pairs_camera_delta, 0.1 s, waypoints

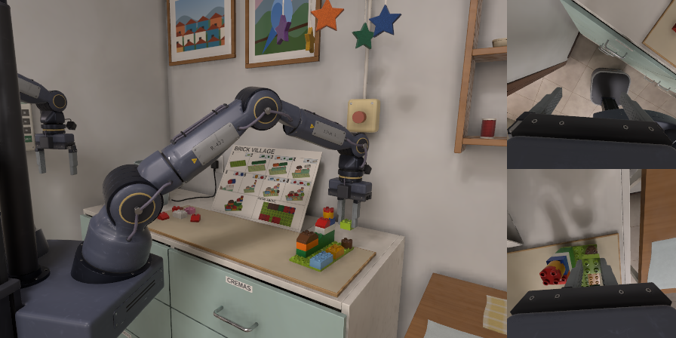R 272 152 941, -1 99 17, 74 12 -66, 30. L -646 5 1077, -1 99 17, 98 4 -21, 110. Base. Camera 400, 0 -99 -17

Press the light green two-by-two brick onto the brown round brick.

R: position x=+2 y=+15 z=+4 rotation rx=+0.1 ry=-0.2 rz=-0.2 grip=-30 | L: position x=-1 y=+0 z=+0 | base forward=+0 left=+0 turn_left=+0.1
